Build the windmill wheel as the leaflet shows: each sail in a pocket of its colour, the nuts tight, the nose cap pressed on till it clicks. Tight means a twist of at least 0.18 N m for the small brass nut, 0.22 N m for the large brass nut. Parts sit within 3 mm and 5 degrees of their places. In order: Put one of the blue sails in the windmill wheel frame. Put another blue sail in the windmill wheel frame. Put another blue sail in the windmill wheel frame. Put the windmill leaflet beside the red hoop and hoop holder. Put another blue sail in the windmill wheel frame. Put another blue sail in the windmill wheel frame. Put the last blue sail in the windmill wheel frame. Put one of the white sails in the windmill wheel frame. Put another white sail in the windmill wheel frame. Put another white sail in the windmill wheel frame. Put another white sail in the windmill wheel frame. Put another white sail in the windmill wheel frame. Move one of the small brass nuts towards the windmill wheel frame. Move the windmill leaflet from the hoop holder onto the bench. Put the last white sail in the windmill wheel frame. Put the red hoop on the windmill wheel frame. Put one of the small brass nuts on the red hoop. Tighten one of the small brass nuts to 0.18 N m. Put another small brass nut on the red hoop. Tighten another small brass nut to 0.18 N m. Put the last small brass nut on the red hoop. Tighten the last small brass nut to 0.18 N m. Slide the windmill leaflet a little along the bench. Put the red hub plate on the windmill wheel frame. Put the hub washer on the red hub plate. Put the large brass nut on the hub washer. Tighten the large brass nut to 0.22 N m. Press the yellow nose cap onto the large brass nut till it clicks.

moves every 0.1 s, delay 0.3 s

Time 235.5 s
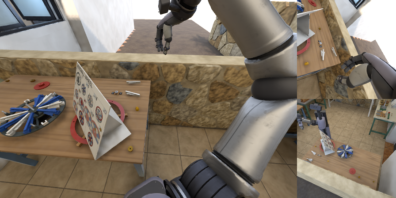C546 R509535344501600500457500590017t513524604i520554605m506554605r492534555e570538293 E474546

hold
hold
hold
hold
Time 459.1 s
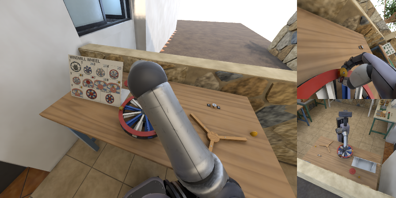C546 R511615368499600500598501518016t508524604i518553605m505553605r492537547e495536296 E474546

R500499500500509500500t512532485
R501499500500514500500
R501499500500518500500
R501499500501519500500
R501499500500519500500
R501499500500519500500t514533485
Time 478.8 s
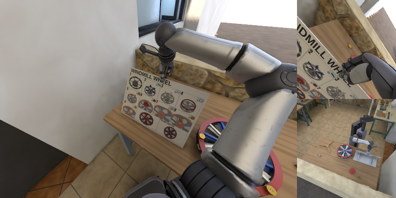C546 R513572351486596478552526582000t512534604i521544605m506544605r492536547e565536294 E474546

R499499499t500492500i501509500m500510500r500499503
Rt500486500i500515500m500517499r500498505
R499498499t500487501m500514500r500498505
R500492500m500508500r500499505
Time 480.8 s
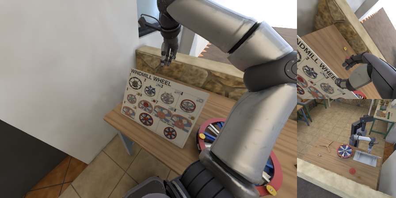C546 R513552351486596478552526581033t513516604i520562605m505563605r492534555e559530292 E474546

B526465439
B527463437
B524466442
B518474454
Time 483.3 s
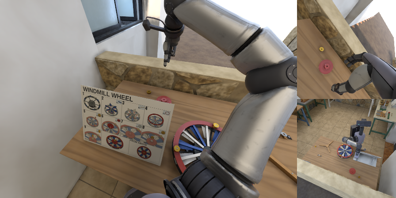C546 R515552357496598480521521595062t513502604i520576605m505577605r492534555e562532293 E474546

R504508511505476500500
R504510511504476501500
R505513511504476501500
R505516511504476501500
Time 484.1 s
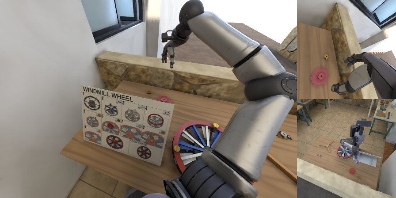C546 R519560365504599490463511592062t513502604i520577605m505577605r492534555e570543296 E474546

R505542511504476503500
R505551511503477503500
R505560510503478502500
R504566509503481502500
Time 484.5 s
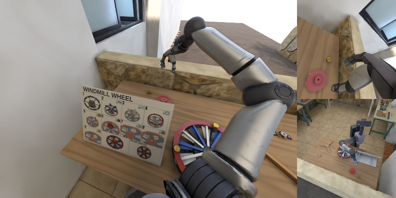C546 R521571370503600495438506579062t513502604i520577605m505577605r492534555e574551297 E474546

R503570507502485502500e509530502
R503571505501488502500
R502570503501492501500
R501567501501495501500
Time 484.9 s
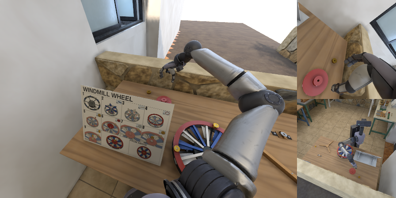C546 R522591373501600499422502563062t513502604i520577605m505577605r492534555e578560298 E474546

R500560500
R500550499500498500500
R500532499500499500500
hold
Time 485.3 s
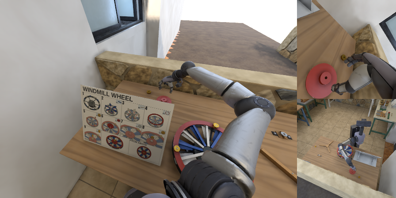C546 R523614374500600500417500556062t513502604i520577605m505577605r492534555e579566298 E474546

hold
R499500499
hold
hold
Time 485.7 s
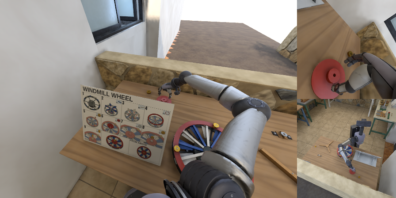C546 R523622374500600500417500556062t513502604i520577605m505577605r492534555e579568299 E474546

hold
R500511499t500506500i500495500m500496500
R500522499t500507500i500494500m500495500
R500529499i500494500m500495500
R500527499501500500500t500506500i500494500m500495500
R499518499t500505500i500495500m500495500
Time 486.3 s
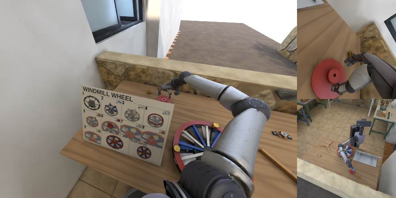C546 R523623374500600500417500556060t513503604i520576605m505576605r492534555e579568299 E474546

R499509499t500505500i500495500m500495500
Rt500504500i500495500m500495500
Rt500504500i500495500m500495500
Rt500504500i500495500m500495500
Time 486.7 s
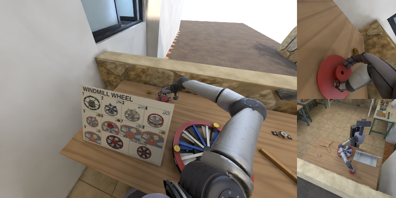C546 R523632374500600500417500556045t513511604i520568605m505569605r492534555e578570300 E474546

Rt500504500i500495500m501495500
Rt500499500i499500500m501495500
Rt500503500i499499500m500499500
Rt501511498i499495499m500496498r500500498
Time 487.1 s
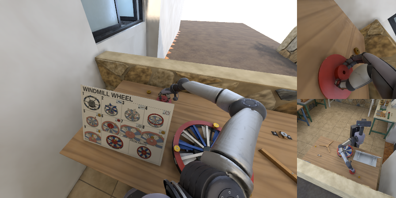C546 R523632374500600500417500556034t513515604i520561605m505563605r492534555e578570300 E474546

Rt501519496i499491498m499494497
Rt501514497i500493498m500495498r500500497
Rt501514498i500492499m500494499
R499500499t501514497r500500498
Rt501515497r500500498
Rm500493498r500500498
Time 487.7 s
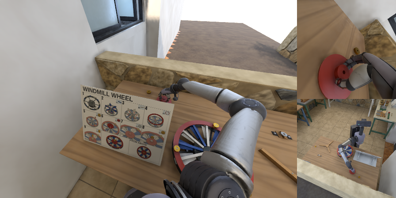C546 R523632374500600500417500556032t513516604i520561605m505561604r492534553e578570300 E474546

R499500499t501516497r500500498
Rt502518496i498491498r500500498
Rt502520495i498490497m500492497r500500498
Rr500501498
R499499500
R499497500m500492498
R499489499
R499476499r499501499
R499460499
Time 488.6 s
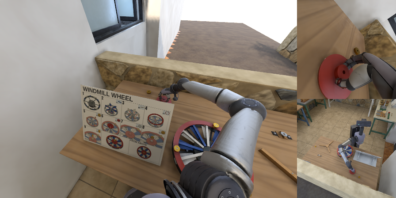C546 R523632374500600500417500556031t513517604i520560605m505560605r492535548e578570300 E474546

R499446499
R499437499
R499432499e500489498
R499432499
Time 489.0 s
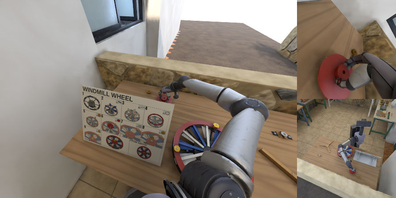C546 R523625374500600500417500556031t513517604i520561605m505561605r491536547e579568299 E474546

R500437499
R500450499
R499469499
hold
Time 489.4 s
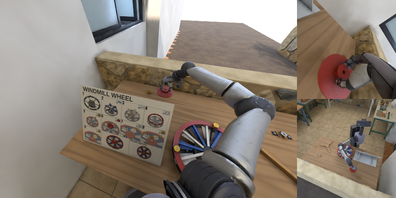C546 R523604374500600500417500556031t513517604i520561605m505561605r491536547e578564298 E474546

hold
hold
hold
B497501498
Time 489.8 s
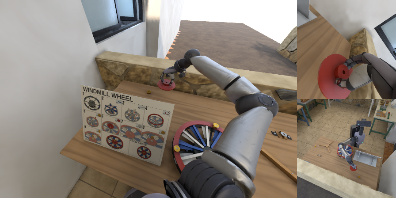C546 R523594374500600500417500556031t513517604i520561605m505561605r491536547e578562298 E474546

B488503494
B476506487
B463510479
B452514473
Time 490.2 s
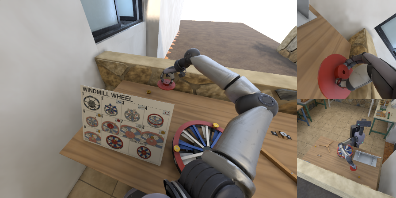C546 R523594374500600500417500556031t513517604i520561605m505561605r491536547e578561297 E474546

B444516468
B439518465
B436519464
B436519464
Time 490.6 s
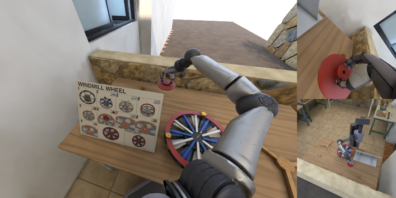C546 R523594374500600500417500556031t513517604i520561605m505561605r491536547e578562298 E474546

B440517466
B446515469
B455513474
B465510480
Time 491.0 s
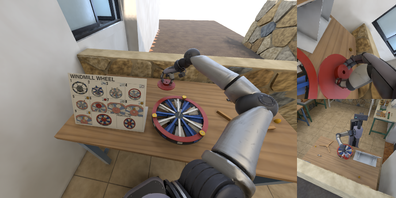C546 R523594374500600500417500556031t513517604i520561605m505561605r491536547e577562299 E474546

B477506487
hold
hold
hold
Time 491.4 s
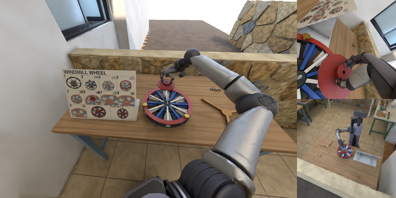C546 R523593375500600501417500556031t513517604i520561605m505561605r491536547e577562300 E474546

hold
hold
hold
hold
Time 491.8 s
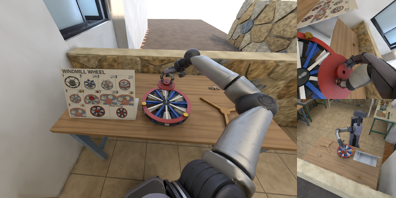C546 R523594374500600500417500556031t513517604i520561605m505561605r491536547e578561298 E474546

hold
R499499486500495500500
R500499471500489500500
R500502459500484500500
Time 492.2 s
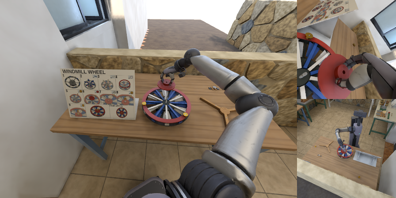C546 R523594374500600500417500556031t513517604i520561605m505561605r491536547e577562298 E474546

R500507455500482500500
R499516462499485500500
R499522472499489500500
R499519484
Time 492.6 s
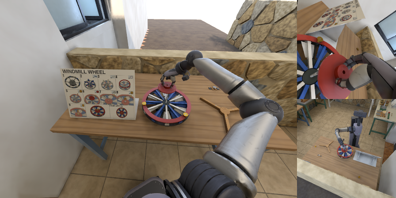C546 R523595364500600500410500543031t513517604i520561605m505561605r491536547e583566294 E474546

hold
hold
Rt503520495r500501500
hold
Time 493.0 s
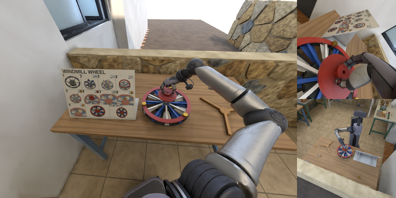C546 R523601357500600500406500535031t513517604i520561605m505561605r491536547e586570291 E474546

hold
R500502499501499500500
R500506498
R500510498
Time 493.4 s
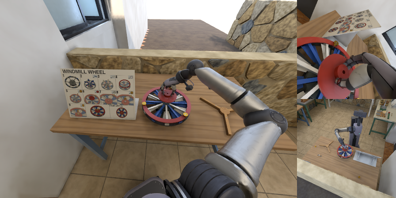C546 R523601357500600500406500534031t514517604i520561605m505560605r491536547e586571291 E474546

R500511499501500501500
hold
hold
R499500499
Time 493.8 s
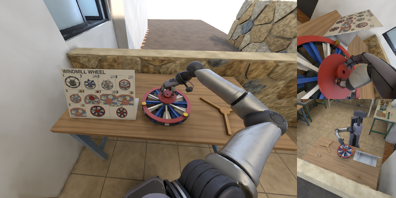C546 R523604356500600501406499534031t514517604i520561605m505560605r491537547e586572290 E474546

hold
hold
R499506499500500499500
R499513499
R499520500
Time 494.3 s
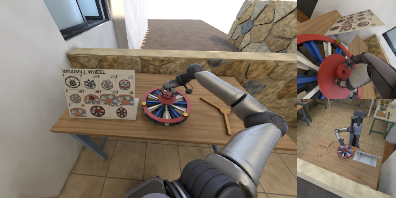C546 R523605356499600501406499534031t514517604i520561605m505560605r491537547e587573290 E474546

R500521500500500499500
R500520500
R499516499500500499500
R499510499
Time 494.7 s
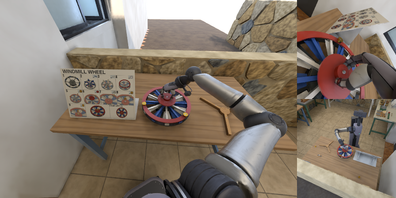C546 R523611357500600501406500534031t514517604i520561605m505560605r491537547e587574290 E474546

hold
Rt501520495
hold
hold
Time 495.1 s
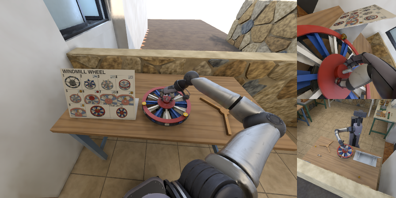C546 R523615357501600501406500534031t514517604i520561605m505560605r491537547e587574290 E474546

Rt500510498i500495499m500496499
Rt501500500i500499500m500499500
Rt500498500i500501500m500501500
Rt500497500i500503500m500503500
Rt500497500i500504500m500504500
R499499500t500494500i500508500m500508500r500499502
R499493500t499495500i500508500m500506500r500499504
R499486500t499497500r500499504
R499476499i500501500r500499505
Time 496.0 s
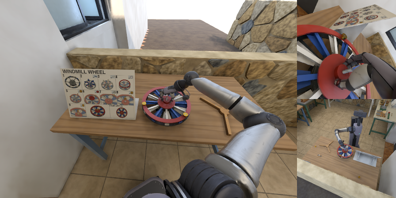C546 R523615357501600501406500534038t514513604i520564605m505564605r491537547e587574290 E474546

R499471499
R500470500r501499504
R502472502500499499500
R510479509500496500500
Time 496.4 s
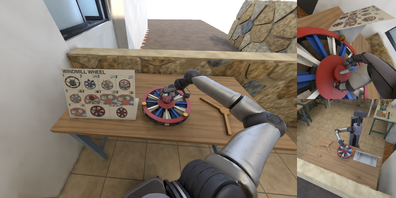C546 R523611357501600501406500534048t513509604i520571605m505569605r491535552e587573290 E474546

R518485516500492500500
R524497522500489500500
R524505522500489500500
R517507516500492500500
